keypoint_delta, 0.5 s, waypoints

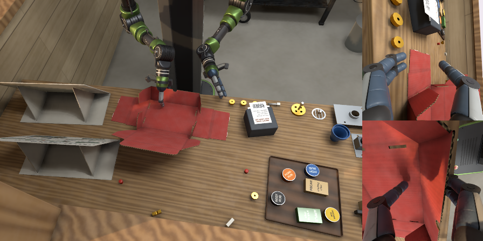R -130 1035 740, -3 99 -13, 18 13 97, 59, tips 0 -39 145, 12 37 146, -12 37 147. L 149 976 713, 37 46 -81, -20 -81 -55, 66, tips 0 42 145, 12 -41 146, -12 -41 146. Base. Camera 1057, -4 86 51, 100 4 0

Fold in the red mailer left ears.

R499502500503503517497498482t500510500i500490500m500493500 L500499501501504502499496497t500500500i500500500m500501500 B500500500
